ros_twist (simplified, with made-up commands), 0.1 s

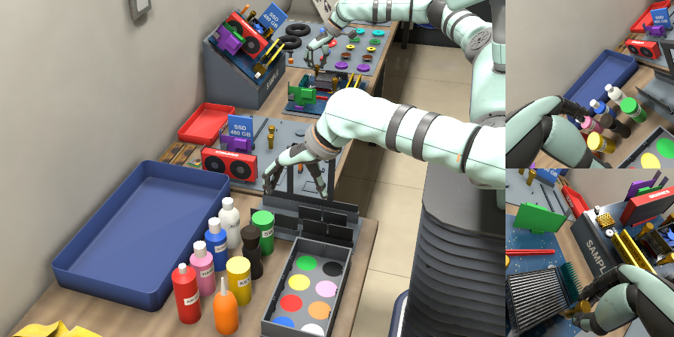R 602 -463 64, -1 -1 -100, 89 45 -1, 15, tips 13 24 105, 21 50 106, 5 52 106. L 423 406 235, -6 0 -100, -100 -1 6, 81, tips 13 10 103, 18 -89 104, 3 -90 105. Base. Camera 216 1151 841, 30 -76 -58, -94 -34 -4

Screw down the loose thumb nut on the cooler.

right_twist: {linear: {x: 0.006, y: 0.006, z: -0.003}, angular: {x: -0.03, y: 0.00, z: -2.04}}
right_gripper: {position: 0.000}
right_thumb: {thumb_x: 0.005, thumb_y: 0.058, thumb_z: -0.015}
right_index: {index_x: -0.010, index_y: 0.004, index_z: -0.016}
right_middle: {middle_x: 0.000, middle_y: -0.037, middle_z: -0.013}
left_twist: {linear: {x: 0.004, y: 0.006, z: -0.004}, angular: {x: 0.00, y: 0.00, z: 0.00}}
left_gripper: {position: 0.081}
left_thumb: {thumb_x: 0.000, thumb_y: 0.000, thumb_z: 0.000}
left_index: {index_x: 0.000, index_y: 0.000, index_z: 0.000}
left_middle: {middle_x: 0.000, middle_y: 0.000, middle_z: 0.000}
cmd_vel: {linear: {x: 0.000, y: 0.000}, angular: {z: 0.00}}
